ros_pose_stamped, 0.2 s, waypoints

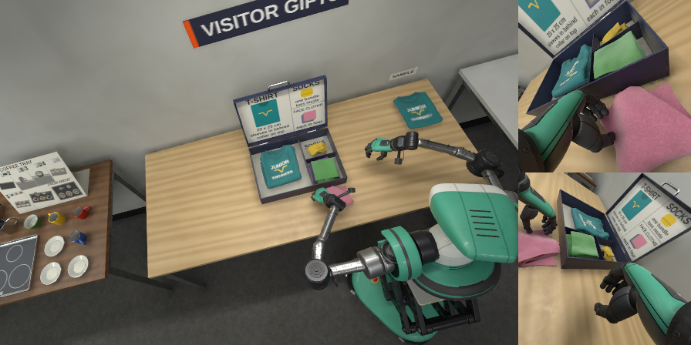R 554 75 945, 5 7 -100, 63 77 8, 29, tips 15 25 124, 20 69 125, 4 69 125, -13 69 122, -28 71 109. L 448 357 824, -2 -1 -100, -95 -32 2, 34, tips 15 -22 124, 21 -71 125, 4 -72 125, -12 -72 122, -27 -74 110. Base. Camera -97 583 2270, 48 4 -87, -21 -96 -16
right_pose: {position: {x: 0.5538, y: 0.0747, z: 0.9453}, orientation: {x: 0.337, y: 0.940, z: 0.040, w: 0.012}}
right_gripper: {position: 0.0285}
right_thumb: {thumb_x: 0.0148, thumb_y: 0.0252, thumb_z: 0.1245}
right_index: {index_x: 0.0205, index_y: 0.0688, index_z: 0.1251}
right_middle: {middle_x: 0.0042, middle_y: 0.0686, middle_z: 0.1247}
right_ring: {ring_x: -0.0127, ring_y: 0.0687, ring_z: 0.1218}
right_little: {little_x: -0.0279, little_y: 0.0707, little_z: 0.1089}
left_pose: {position: {x: 0.4478, y: 0.3565, z: 0.8242}, orientation: {x: 0.812, y: -0.584, z: -0.004, w: 0.011}}
left_gripper: {position: 0.0341}
left_thumb: {thumb_x: 0.0149, thumb_y: -0.0222, thumb_z: 0.1243}
left_index: {index_x: 0.0210, index_y: -0.0710, index_z: 0.1252}
left_middle: {middle_x: 0.0038, middle_y: -0.0717, middle_z: 0.1249}
left_ring: {ring_x: -0.0124, ring_y: -0.0721, ring_z: 0.1219}
left_little: {little_x: -0.0274, little_y: -0.0740, little_z: 0.1096}
base: {forward: 0.0000, left: 0.0000, turn_left: 0.000}

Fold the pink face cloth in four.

right_gripper: {position: 0.0288}
right_thumb: {thumb_x: 0.0148, thumb_y: 0.0253, thumb_z: 0.1245}
right_index: {index_x: 0.0208, index_y: 0.0695, index_z: 0.1257}
right_middle: {middle_x: 0.0042, middle_y: 0.0684, middle_z: 0.1249}
right_ring: {ring_x: -0.0128, ring_y: 0.0693, ring_z: 0.1214}
right_little: {little_x: -0.0278, little_y: 0.0707, little_z: 0.1089}
left_pose: {position: {x: 0.4472, y: 0.3561, z: 0.8178}, orientation: {x: 0.814, y: -0.581, z: -0.005, w: 0.013}}
left_gripper: {position: 0.0336}
left_thumb: {thumb_x: 0.0150, thumb_y: -0.0229, thumb_z: 0.1242}
left_index: {index_x: 0.0210, index_y: -0.0708, index_z: 0.1252}
left_middle: {middle_x: 0.0037, middle_y: -0.0711, middle_z: 0.1252}
left_ring: {ring_x: -0.0124, ring_y: -0.0721, ring_z: 0.1218}
left_little: {little_x: -0.0274, little_y: -0.0742, little_z: 0.1096}
base: {forward: 0.0005, left: 0.0000, turn_left: 0.000}
